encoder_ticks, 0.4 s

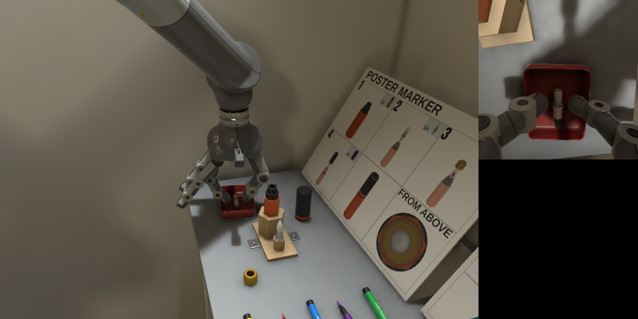R joints 0 53 23 84 -39 56 -148, 672 161 37, 0 0 -100, -96 29 0, 22, tips 0 -24 176, 30 116 164, 0 22 178, -30 116 165. Torso joints 721. Camera 453 -491 519, 29 82 -50, 94 -34 -2
2052,2653,2307,2999,1599,2689,369,22,0,-24,176,30,116,164,0,22,178,-30,116,165,721

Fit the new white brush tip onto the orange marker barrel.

2058,2631,2312,3003,1602,2710,358,23,0,-25,176,30,124,157,0,23,178,-30,120,161,721
